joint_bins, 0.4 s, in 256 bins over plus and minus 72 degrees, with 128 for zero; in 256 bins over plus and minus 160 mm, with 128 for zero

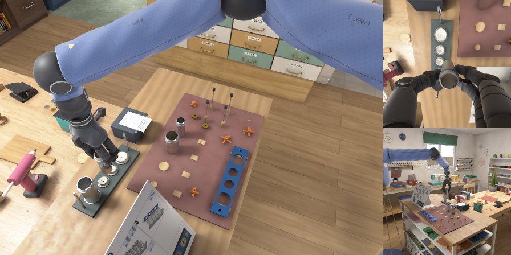R joints 95 7 -115 71 -70 14 -41, 880 51 189, -3 -1 -100, -96 -27 3, 25, tips 0 -23 176, 15 25 178, -15 24 178. Torso joints 918. Base. Camera 366 212 909, 41 -49 -77, -75 -66 2

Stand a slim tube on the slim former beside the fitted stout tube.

121 121 125 113 131 129 122 17 128 128 128 128 128 128 128 128 128 128 128 128 128
